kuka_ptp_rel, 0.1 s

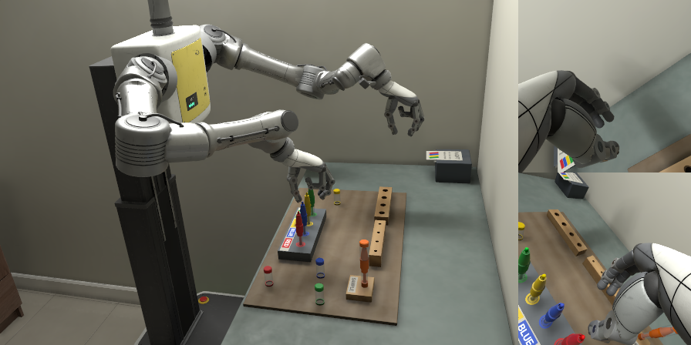R joints 51 76 -60 123 -124 51 -138, 516 -226 184, 1 1 -100, 90 43 1, 45, tips 13 20 134, 25 81 136, 7 81 135, -11 43 71. L joints 58 26 -46 94 30 -91 59, 740 60 259, 0 0 -100, -100 0 0, 28, tips 15 -29 134, 26 -72 136, 7 -73 135, -11 -44 71. Torso joints 851. Camera 770 -1354 793, -29 86 -42, 95 28 -10

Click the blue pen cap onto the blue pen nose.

R: PTP_REL {A1 -1.53, A2 1.14, A3 -0.65, A4 -2.77, A5 0.96, A6 -3.17, A7 -2.11}
R: GRIP(45.8)
L: GRIP(27.8)
